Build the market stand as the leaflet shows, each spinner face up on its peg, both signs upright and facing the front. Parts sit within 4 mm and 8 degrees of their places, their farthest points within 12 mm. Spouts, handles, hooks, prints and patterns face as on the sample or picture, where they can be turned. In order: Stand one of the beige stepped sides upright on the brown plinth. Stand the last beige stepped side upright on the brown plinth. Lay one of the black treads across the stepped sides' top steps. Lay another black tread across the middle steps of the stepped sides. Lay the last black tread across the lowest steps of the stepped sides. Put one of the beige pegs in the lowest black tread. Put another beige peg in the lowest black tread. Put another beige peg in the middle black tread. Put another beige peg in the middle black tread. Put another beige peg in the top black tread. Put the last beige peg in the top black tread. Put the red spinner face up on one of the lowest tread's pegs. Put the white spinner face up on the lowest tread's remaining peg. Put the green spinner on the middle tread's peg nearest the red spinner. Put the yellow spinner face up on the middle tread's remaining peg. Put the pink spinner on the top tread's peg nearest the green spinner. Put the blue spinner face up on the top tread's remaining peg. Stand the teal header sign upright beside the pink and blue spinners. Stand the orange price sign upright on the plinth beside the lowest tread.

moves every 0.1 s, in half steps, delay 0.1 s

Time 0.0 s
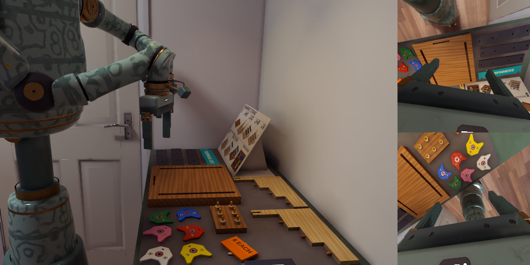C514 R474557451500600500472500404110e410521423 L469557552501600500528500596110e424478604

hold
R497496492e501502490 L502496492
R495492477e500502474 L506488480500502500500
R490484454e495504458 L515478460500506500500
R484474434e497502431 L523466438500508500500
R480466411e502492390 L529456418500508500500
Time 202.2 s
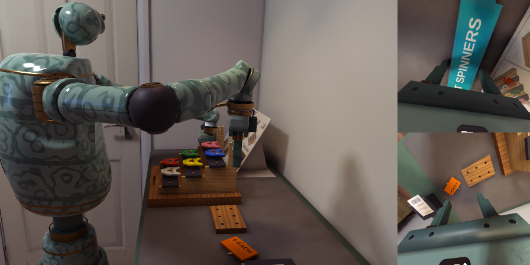C514 R528568445500600500515500599061e481523391 L516621612500600501599500516071e447552594

L499498498500500500490
L499496498500500500490
L498484501500500500490
L500468500
L500448500
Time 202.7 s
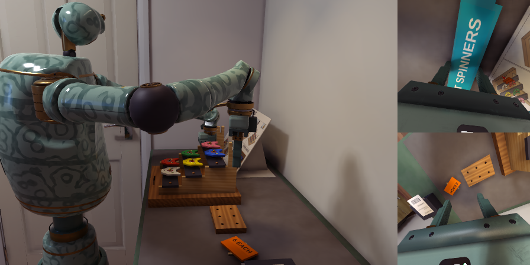C514 R528568445500600500515500599061e481523391 L516620612500600501599500516058e447552595

L497430499
L497406499
L498388501e492450529
L500376500e498440523
L499372498e501438513
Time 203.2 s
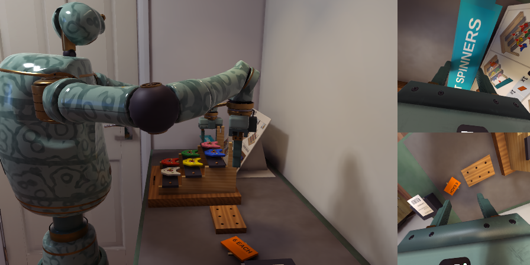C514 R528568445500600500515500599061e481523391 L516600612501600501599499516058e444544602

L499370498
L499372498501502502500
L499382491508508502500
L501396483515516502500
L502428470528528504500
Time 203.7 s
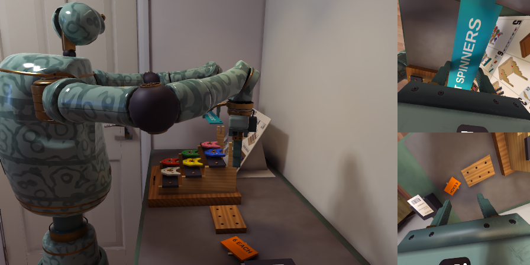C514 R528568445500600500515500599061e481523391 L516567611500600503599499513058e445528604

L505458459539538506500
L505480452545544507500
L507490451548548508500
L507494451548548508500
L507494448548548508500e513488480
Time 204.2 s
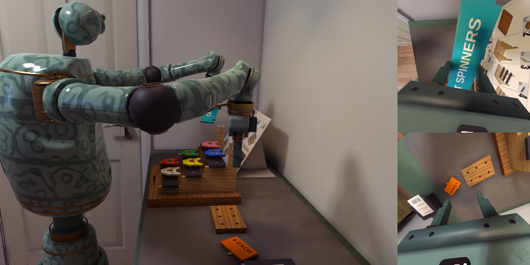C514 R528568445499600500515500599061e481523391 L517556601503593537598506479058e448523600

L509494447548548508500e512484481
L511492446546548506500e516478476
L511494446546548506500e516484476
L511488443546548506500e515482474
L511492443548548508500e515490474
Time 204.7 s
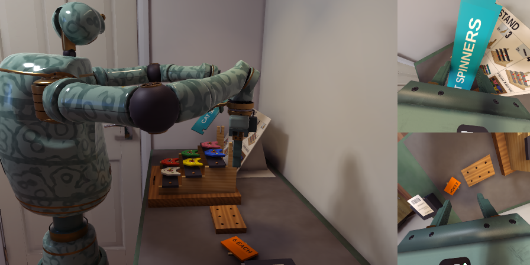C514 R528568445500600500515500599061e481523391 L520554586522569569580529447058e452519594

L512490440548548508500e515488472
L514490439548548508500e513488473
L514490439546548506500
L513490438546548506500
L513492435546548506500
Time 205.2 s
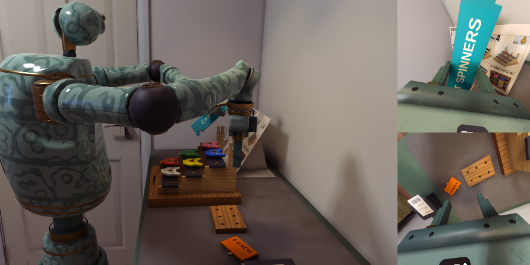C514 R528568445500600500515500599061e481523391 L524552571551537577550560438058e456516587

L512492433546548506500
L511492431548548508500
L511492431548548508500
L511492431546550506500
L511494427546550506500
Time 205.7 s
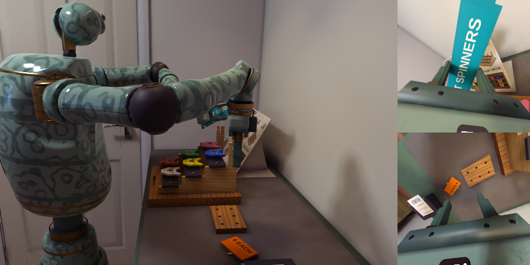C514 R528568445500600500515500599061e481523391 L527550553580511558520587456058e458517583

L509496428546548506500
L508506431546546506500
L507516439542542507500e501474483
L504534455529532505500e501508494
L502550473517520504500e506540506
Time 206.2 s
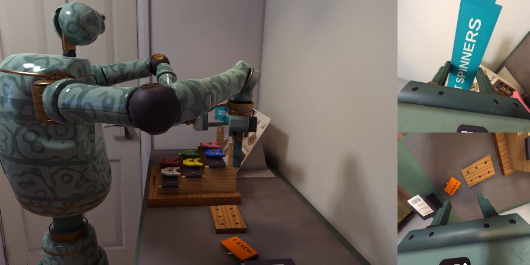C514 R528568445500600500515500599061e481523391 L530551534598499522503600492058e459509577

L500548488508510502500e505550511
L500536496e504540507
L499518498
hold
L498498501
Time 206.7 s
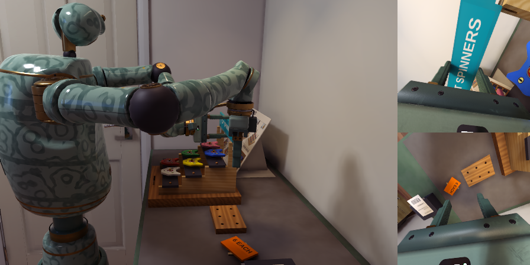C514 R528568445500600500514500599061e481523391 L531561530599499512501600500058e460518578

hold
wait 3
L499500503
hold
hold
hold
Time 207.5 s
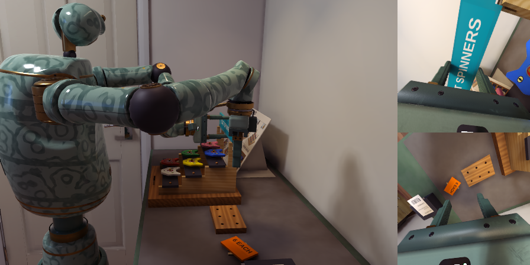C514 R528568445500600500515500599061e481523391 L531561531599499512501600500058e460518579

L499498498
L499502498
L499508498499500498500
L499514498496502498500
L497516499496502498500
L497516499497500499500
L499516498497500499500e499522503
